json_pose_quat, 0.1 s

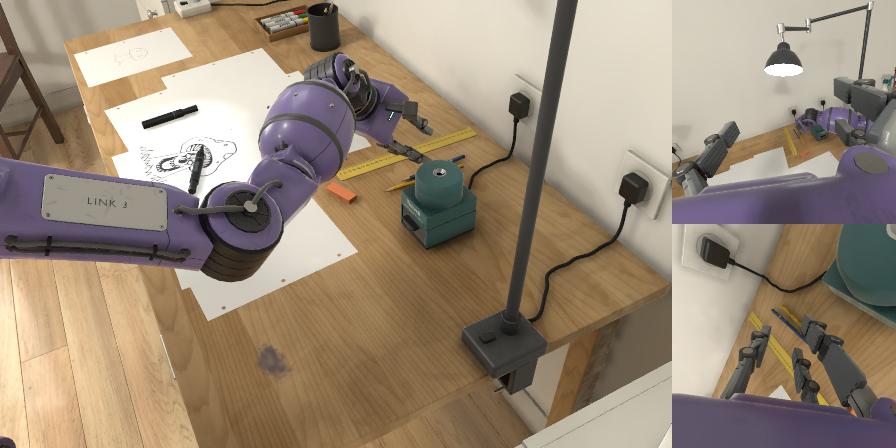R 738 -570 101, 52 -41 -75, -71 28 -65, 40. L 508 -111 533, 51 -86 -7, -86 -51 2, 128. Camera -174 -791 768, 67 29 -68, 33 -94 -8
{"right": {"position": [0.738, -0.570, 0.101], "rotation": [0.118, -0.499, 0.791, -0.335], "gripper": 0.040}, "left": {"position": [0.508, -0.111, 0.533], "rotation": [0.342, 0.639, -0.356, 0.590], "gripper": 0.128}}

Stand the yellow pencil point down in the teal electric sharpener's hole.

{"right": {"position": [0.772, -0.581, 0.075], "rotation": [0.142, -0.437, 0.825, -0.330]}, "left": {"position": [0.509, -0.111, 0.533], "rotation": [0.343, 0.639, -0.357, 0.589]}}
